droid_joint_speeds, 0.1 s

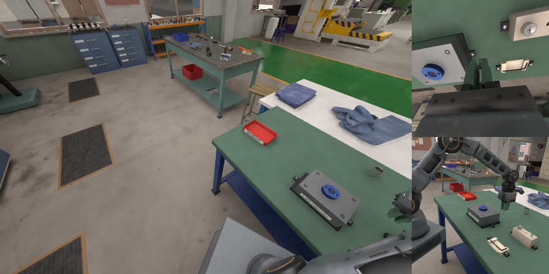R joints 41 31 89 1 60 -14, 436 -329 143, 0 1 -100, -46 -89 -1, 9. Torso joints 507. Base. Camera 10 204 684, 60 32 -73, 47 -88 0

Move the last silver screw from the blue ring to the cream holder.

[0.36, 0.39, -0.58, 0.00, 0.17, -0.37, 1.00, 0.000, 0.000, 0.000, 0.00]
